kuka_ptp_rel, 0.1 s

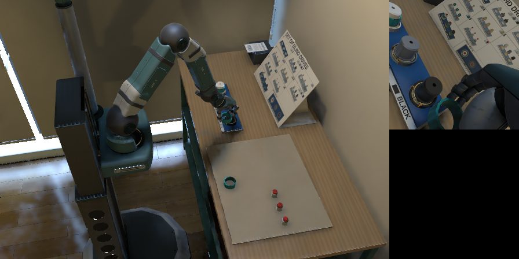R joints -25 38 124 -18 0, 507 222 114, 0 -1 -100, 91 42 -1, 44, tips 15 17 124, 24 76 125, 6 76 125. Torso joints 677. Base. Camera 120 -1072 1434, 13 68 -72, 98 -20 -1

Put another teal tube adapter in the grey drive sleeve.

PTP_REL {A1 -1.81, A2 1.43, A3 -3.27, A4 1.86, A5 -0.08}
GRIP(29.3)
